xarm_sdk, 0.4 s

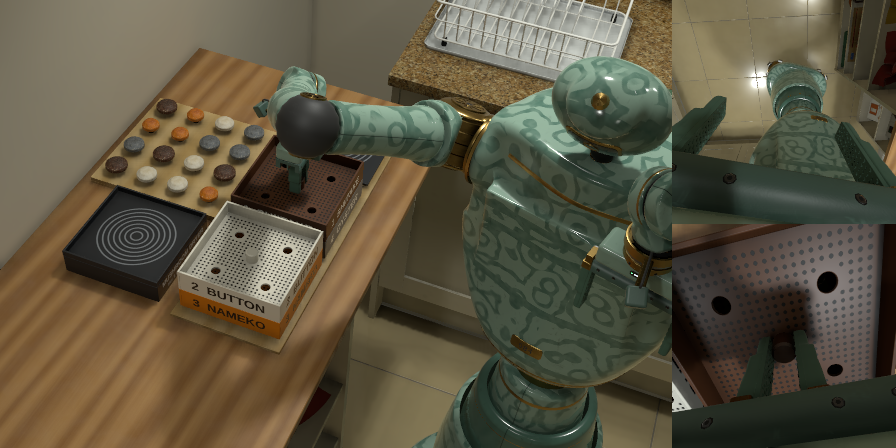R 141 -514 93, 0 0 -100, -95 -30 0, 21. L 309 162 377, 0 0 -100, 0 -100 0, 110. Base. Camera 1183 330 1327, -57 -41 -71, -62 78 5
right.set_servo_cartesian([141.5, -513.6, 92.9, -180.0, -0.1, -72.7])
right.set_gripper_position(164)
left.set_servo_cartesian([308.7, 162.0, 377.1, 179.9, 0.1, 0.2])
left.set_gripper_position(850)
base.move(0.0, 0.0, 0.0)

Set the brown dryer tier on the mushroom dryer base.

right.set_servo_cartesian([145.7, -515.7, 147.0, -179.9, -0.2, -72.7])
right.set_gripper_position(105)
left.set_servo_cartesian([308.8, 162.3, 377.1, 179.9, 0.1, 0.2])
base.move(0.0, -0.1, 0.0)
